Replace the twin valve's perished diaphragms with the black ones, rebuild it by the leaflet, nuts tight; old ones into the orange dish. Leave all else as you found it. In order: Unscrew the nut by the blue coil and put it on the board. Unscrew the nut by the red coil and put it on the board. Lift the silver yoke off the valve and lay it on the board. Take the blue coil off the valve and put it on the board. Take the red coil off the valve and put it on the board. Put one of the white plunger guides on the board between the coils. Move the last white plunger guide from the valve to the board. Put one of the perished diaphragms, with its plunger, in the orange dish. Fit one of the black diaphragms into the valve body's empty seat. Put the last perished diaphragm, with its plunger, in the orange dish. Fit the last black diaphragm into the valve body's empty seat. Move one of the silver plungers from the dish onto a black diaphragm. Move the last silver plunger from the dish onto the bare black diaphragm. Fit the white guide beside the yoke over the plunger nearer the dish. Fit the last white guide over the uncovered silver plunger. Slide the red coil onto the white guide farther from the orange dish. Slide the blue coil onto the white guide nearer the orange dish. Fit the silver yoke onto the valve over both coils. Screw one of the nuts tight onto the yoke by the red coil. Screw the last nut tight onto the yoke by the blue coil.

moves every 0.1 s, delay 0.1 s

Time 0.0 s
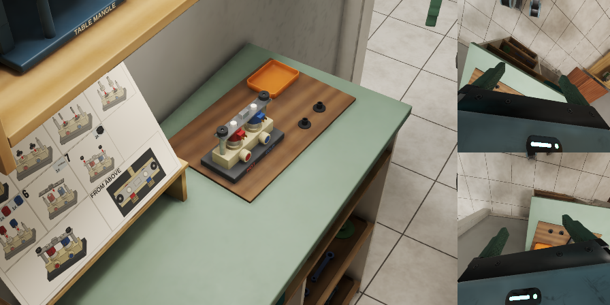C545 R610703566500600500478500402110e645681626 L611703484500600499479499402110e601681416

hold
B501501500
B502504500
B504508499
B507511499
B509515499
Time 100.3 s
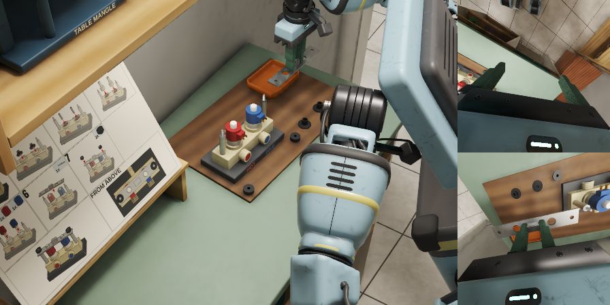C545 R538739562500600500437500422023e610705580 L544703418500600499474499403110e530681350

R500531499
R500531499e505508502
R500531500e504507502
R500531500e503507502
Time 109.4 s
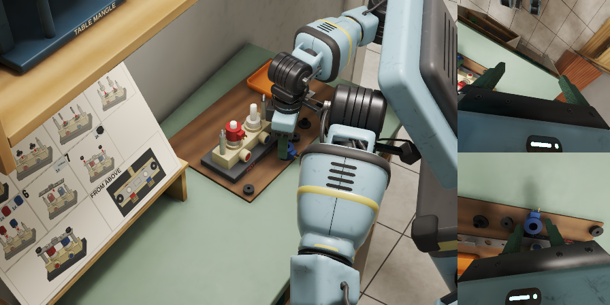C545 R531766522500600500470500405045e589713572 L544703418500600499474499403110e530681350

R496473500500518500500e498486498
R493468499500517500500
R488465498500517500500
R483465498500517500500
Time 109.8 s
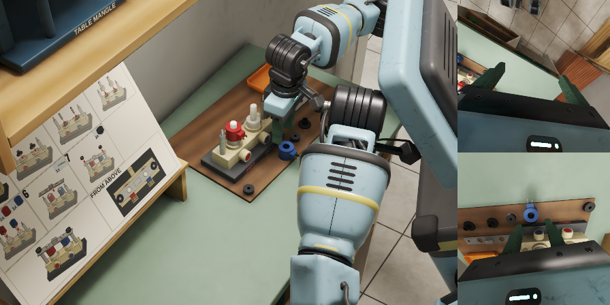C545 R529754522500600500447500415045e588707571 L544703418500600499474499403110e530681350

R477469497500517500500
R471473496500517500500
R466481496500517500500
R464488496500517500500
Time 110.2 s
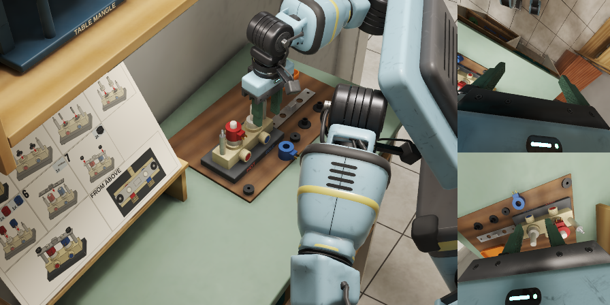C545 R518741521500600499427500432045e581701565 L544703418500600499474499403110e530681350

R465497495501517500500e479493477
R469504496501517500500
R477509497500518501500
R486512499500516501500
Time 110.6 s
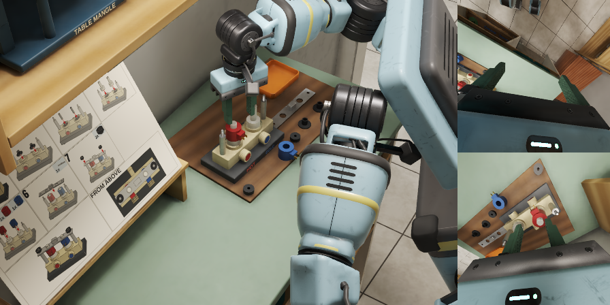C545 R504740519501600500411501454045e571698555 L544703417500600499474499403110e530681350

R494511500500510500500
R498509500
R500505500
hold
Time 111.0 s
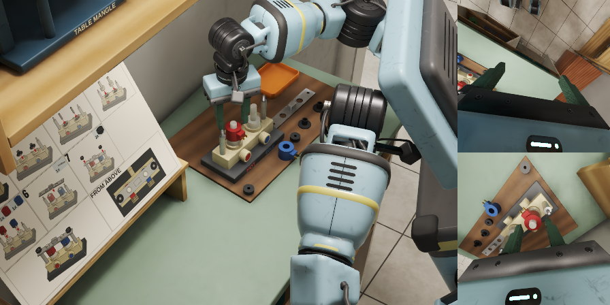C545 R501745519501600499406501465045e569701553 L544703418500600499474499403110e530681350

hold
R501501500
R501503499
R501507499
R500510500
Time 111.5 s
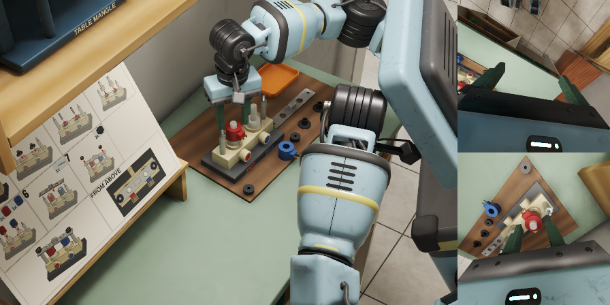C545 R502745519501600499406500465045e569701553 L544703418500600499474499403110e530681350

R500510501
R500508500
hold
hold
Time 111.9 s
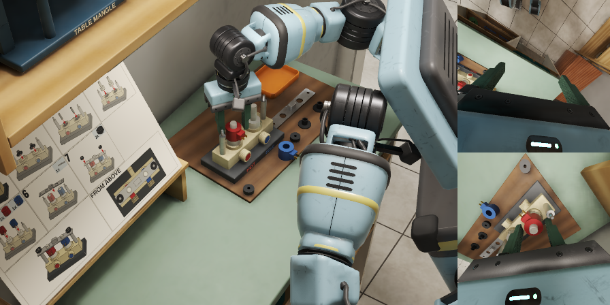C545 R502749519501600500406500465045e569703554 L544703418500600499474499403110e530681350

R500500500500500500485
hold
hold
R500500500
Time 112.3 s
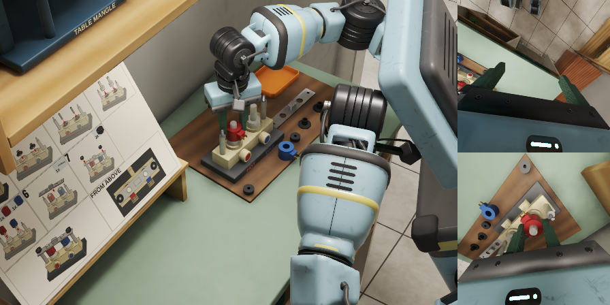C545 R502749519501600500406500465033e569703554 L544703418500600499474499403110e530681350

hold
R500500500500500500497
R500500500500500501497
R500500500500500501497
R500500500500500500497
R500500500500500499497
